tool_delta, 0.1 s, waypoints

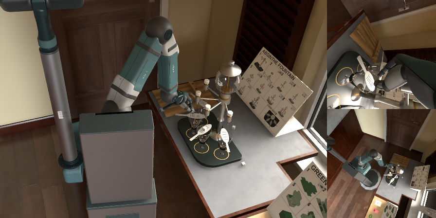R 180 1228 1349, 60 80 -5, 8 0 100, 4, tips 15 33 124, 17 58 126, 7 45 65. Base. Camera 1415, 2 67 74, 100 -4 0

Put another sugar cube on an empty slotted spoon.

R500501516503504504496t501508498i501492497m500499501 B500500501
